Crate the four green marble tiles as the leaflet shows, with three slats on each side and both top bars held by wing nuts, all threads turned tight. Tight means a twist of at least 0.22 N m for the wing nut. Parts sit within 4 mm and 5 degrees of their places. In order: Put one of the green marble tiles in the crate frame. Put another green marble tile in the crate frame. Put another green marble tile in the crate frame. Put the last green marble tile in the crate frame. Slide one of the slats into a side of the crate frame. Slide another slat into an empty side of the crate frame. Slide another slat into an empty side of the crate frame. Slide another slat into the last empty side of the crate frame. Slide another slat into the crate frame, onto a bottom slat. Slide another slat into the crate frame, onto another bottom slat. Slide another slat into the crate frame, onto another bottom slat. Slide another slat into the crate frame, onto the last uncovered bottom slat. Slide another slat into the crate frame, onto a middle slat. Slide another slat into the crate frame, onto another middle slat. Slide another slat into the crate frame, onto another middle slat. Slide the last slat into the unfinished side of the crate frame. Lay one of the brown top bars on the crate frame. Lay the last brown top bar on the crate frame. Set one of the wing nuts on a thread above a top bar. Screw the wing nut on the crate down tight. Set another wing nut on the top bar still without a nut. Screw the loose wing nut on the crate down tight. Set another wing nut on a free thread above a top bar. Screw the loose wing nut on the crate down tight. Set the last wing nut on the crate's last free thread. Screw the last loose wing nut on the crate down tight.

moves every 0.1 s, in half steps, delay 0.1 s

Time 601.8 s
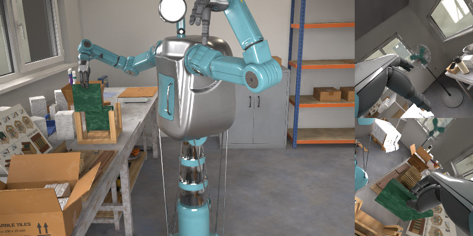C516 R377582705500600499499499400009t515535624i523559626m507559625e436562746 L518510487475586455528551581096t515512623i521394624m504394625e567546514

R518534586502496499500
R515564564
R510584545
R506596523
R502592508
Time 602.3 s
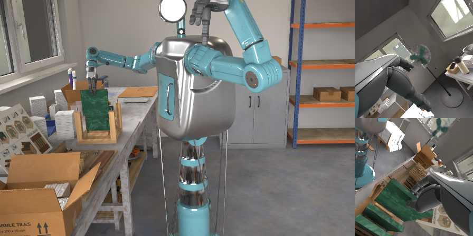C516 R380600720500600500500500400009t515535624i523559626m507559625e445566751 L518510487475586455528551581096t515512623i521394624m504394625e567546514

R502580499
R502560499
R502538499
R502522499
hold
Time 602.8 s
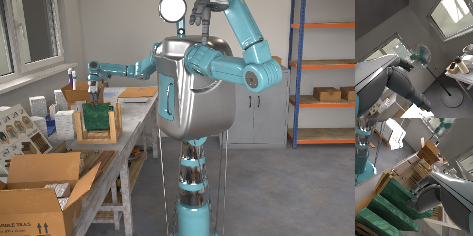C516 R381616720500600500501500400009t515535624i523559626m507559625e447573748 L518510487475586454528551581096t515512623i521394624m504394625e567546514

R499498498
hold
hold
hold
hold
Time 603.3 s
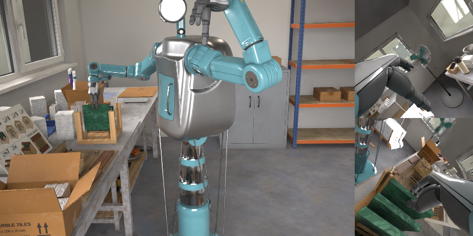C516 R380616720500600500500500400009t515535624i523559626m507559625e446573748 L518510487475586454528551581096t515512623i521394624m504394625e567546514

R502492499
hold
R501492498
R501492498
hold
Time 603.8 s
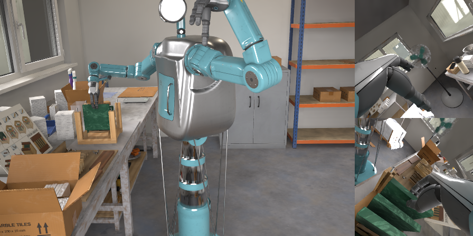C516 R381616720500600500500500400009t515535624i523559626m507559625e447573748 L518510487475586454528551581096t515512623i521394624m504394625e567546514

hold
hold
R501498498
R501504496500502500500
R501506496
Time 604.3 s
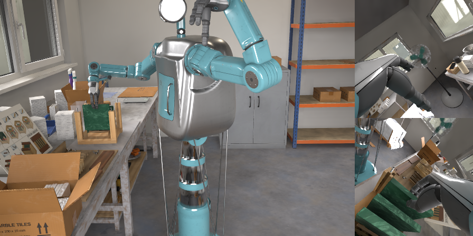C516 R381617720500600500500500400009t515535624i523559626m507559625e447574748 L518510487475586454528551581096t515512623i521394624m504394625e567546514

R499506498
R500506500
R502508499
R502510499
R502514499
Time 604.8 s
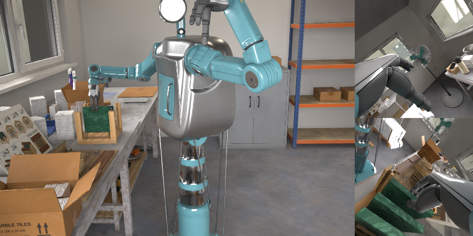C516 R381620719500600500500500400009t515535624i523559626m507559625e447575748 L518510487475586454528551581096t515512623i521394624m504394625e567546514

R500516500
R500518500
R500514500
R502508499t504528488
hold
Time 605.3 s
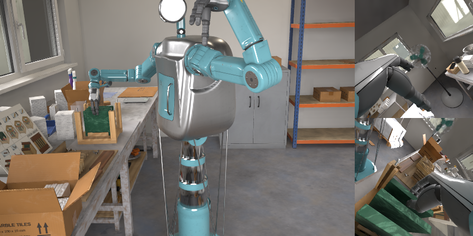C516 R381626719500600500500500400009t515535624i523559626m507559625e447577746 L518510487475586454528551581096t515512623i521394624m504394625e567546514

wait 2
R499502498t502515495i499492497m499492497
Rt500501500i500500501m500499500
Rt500499500i500501500m500501500
Rt500499500i500502500m500502500
Rt500499499i500502499m500502499
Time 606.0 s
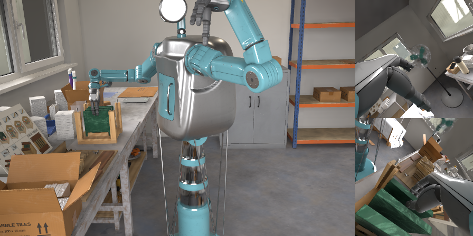C516 R381626719500600500500500400013t515533624i523560626m506561626e447577746 L518511487475586455527551581096t515512623i521394624m504394625e567546514

Rt500498500i500503500m500503500
Rt500495500i500505500m500505500
Rt500494500m500503500
Rm500502500
Rt501497500
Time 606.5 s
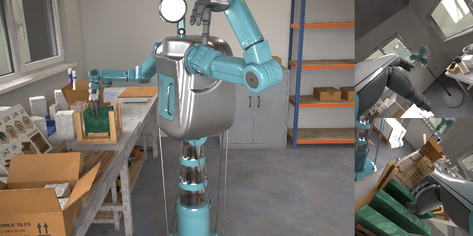C516 R381626719500600500500500400023t515527624i523566626m506565625e447577746 L518511487475586455527551581096t515512623i521394624m504394625e567546514

hold
R501500498t501500500
R501490498t500501500
R500470500t500502500
R499444496t500504500i500497499m500497500
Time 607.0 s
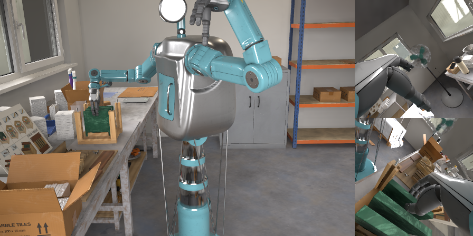C516 R381624719500600500500500400025t515527624i523566626m506566625e447577747 L518511487475586455527551581096t515512623i521394624m504394625e567546514

R499426490i500496499m500498499
R498430461500502500500t501512497i500492498m500494498
R495454419t499500500i500499500m500499500
R493486386t500504499i500499500m500498500
R493510372498502501500t501512496i499495498m499494498
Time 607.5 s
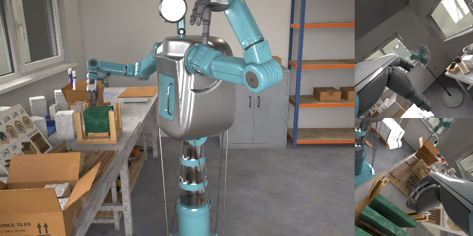C516 R380610707500600501499501400013t516533623i523561625m506562624e443575746 L518510487475586454527551581096t515512623i521394624m504394625e567546514

R493526370t500499500i500501500m500499500
R493538372498502501500t499494502i501503501m500503501
R493546376496502501500t499491503
R493552378490502501500
R494552380486502502500
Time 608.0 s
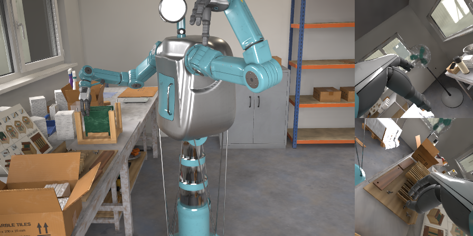C516 R378618674500600499497499400015t515532624i524562625m506562625e436586730 L518511487476586455527551581096t515512623i521394624m504394625e567546514

R494552380484502502500
R494552380484502502500
R496554381484502500500
R494554382484502500500
R495554384484502502500
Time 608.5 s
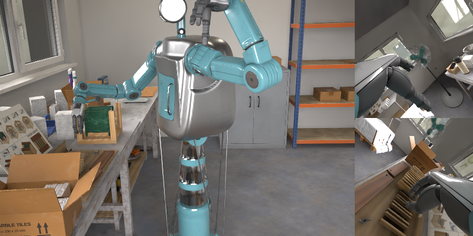C516 R377632642500599485495485401016t515531624i524562625m506563625e433596710 L518511487475586455527551581096t515512623i521394624m504394625e567546514

R495552394484502502500
R495550410486502502500
R497548435490502503500
R497544457
R498534478
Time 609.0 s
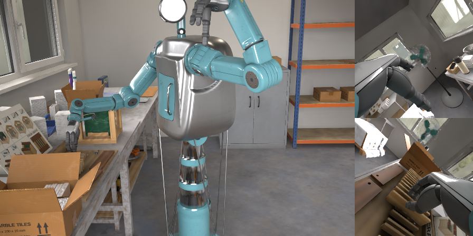C516 R376645619499597475494474403016t515531624i524562625m506563625e433600693 L518511487475586455527551581096t515512623i521394624m504394625e567546514

hold
hold
hold
hold
hold
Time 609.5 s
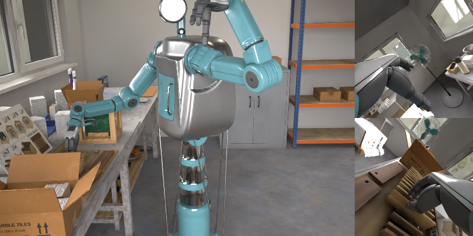C516 R375648617498597474494474404016t515531624i524562625m506563625e433600691 L518511487475586455527551581096t515512623i521394624m504394625e567546514

R498502501
hold
hold
R500500500
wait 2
R501510502
R501520502499498498500
R502524501
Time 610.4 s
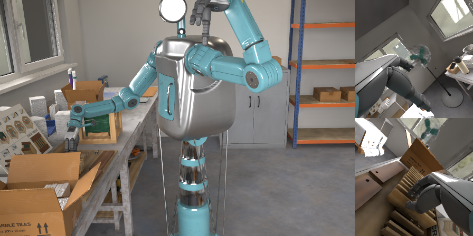C516 R375651617499597474495474404016t515531624i524562625m506563625e433600691 L518511487475586455527551581096t515512623i521394624m504394625e567546514

R500518500
R501514502
R499508502t500503500i500498500m500498500
R499506502t500505500i500496500m500496500
Rt500505500i500496500m500496500
